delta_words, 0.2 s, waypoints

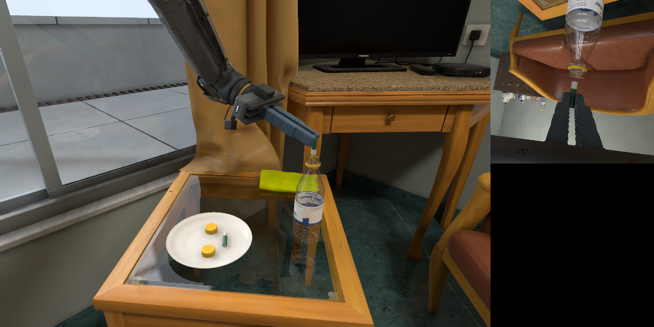R 134 208 574, 73 35 -58, 62 -1 78, 9. Camera 964, 0 42 91, 100 1 0

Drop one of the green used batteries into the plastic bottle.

R right 1 down 12 tipaway 0 close 9
